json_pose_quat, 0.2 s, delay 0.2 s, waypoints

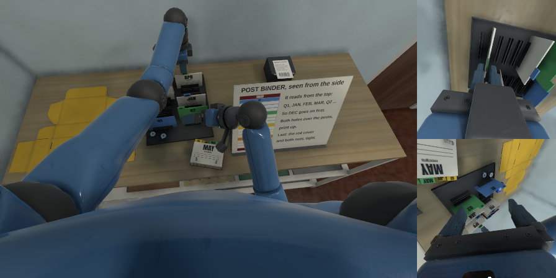R 412 36 205, 31 66 -68, -26 75 61, 94. L 721 112 134, 5 1 -100, -99 -14 -5, 16. Base. Head 0 66. Camera 90 0 775, 41 0 -91, 0 -100 0
{"right": {"position": [0.412, 0.036, 0.205], "rotation": [0.195, -0.066, 0.915, 0.346], "gripper": 0.094}, "left": {"position": [0.721, 0.112, 0.134], "rotation": [0.020, -0.755, 0.655, -0.016], "gripper": 0.016}, "base": [0.000, 0.000, 0.000], "head": [0.000, 1.151]}

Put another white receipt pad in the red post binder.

{"left": {"position": [0.720, 0.112, 0.128], "rotation": [0.017, -0.756, 0.654, -0.021]}, "head": [-0.001, 1.148]}
